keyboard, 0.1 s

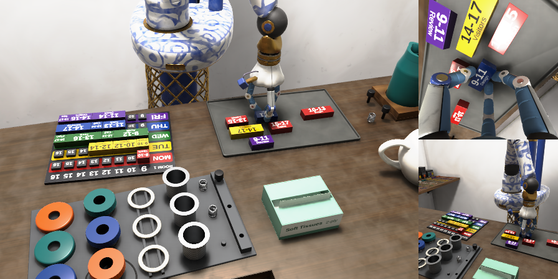R 162 673 885, 1 100 -9, -16 9 98, 26, tips 0 -34 147, 12 8 146, -12 8 147. Base. Camera 706, 1 66 75, 100 -1 0

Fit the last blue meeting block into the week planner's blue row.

> a1 r10 s1 e2 x15
